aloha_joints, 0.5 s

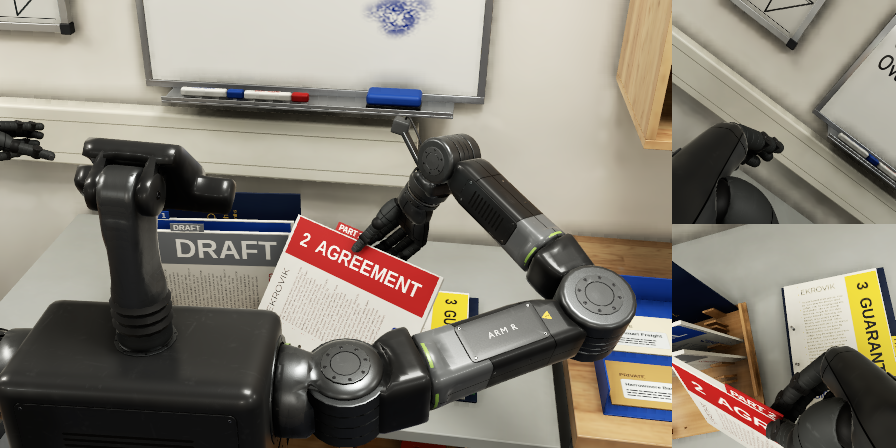R joints 103 68 -79 108 112 -82 90, 415 -218 1136, -25 77 -59, 68 -29 -67, 0, tips 16 39 125, 20 54 125, 5 53 124, -13 51 121, -27 49 109. L joints 45 45 11 107 65 -77 74, 527 340 1251, 50 -81 -30, -85 -52 -1, 96, tips 15 12 123, 21 -106 124, 4 -106 125, -13 -107 122, -28 -104 102. Torso joints 302. Base. Camera -687 -277 1823, 86 8 -50, 9 -100 -1
[0.793, 0.793, 0.194, 1.875, 1.141, -1.342, 1.297, 1.00, 0.015, 0.012, 0.123, 0.021, -0.106, 0.124, 0.004, -0.106, 0.125, -0.013, -0.107, 0.122, -0.028, -0.104, 0.102, 1.794, 1.191, -1.371, 1.878, 1.951, -1.434, 1.570, 0.00, 0.016, 0.039, 0.125, 0.020, 0.054, 0.125, 0.005, 0.053, 0.124, -0.013, 0.051, 0.121, -0.027, 0.049, 0.109, 0.302, 0.000, 0.000, 0.000]

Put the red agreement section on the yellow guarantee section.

[0.792, 0.793, 0.194, 1.875, 1.141, -1.342, 1.298, 1.00, 0.015, 0.012, 0.123, 0.021, -0.106, 0.124, 0.004, -0.106, 0.125, -0.013, -0.107, 0.122, -0.028, -0.104, 0.102, 1.665, 1.395, -1.380, 1.748, 2.096, -1.439, 1.520, 0.00, 0.020, 0.080, 0.100, 0.019, 0.031, 0.114, 0.005, 0.044, 0.120, -0.012, 0.046, 0.119, -0.027, 0.049, 0.109, 0.303, 0.000, 0.000, 0.000]
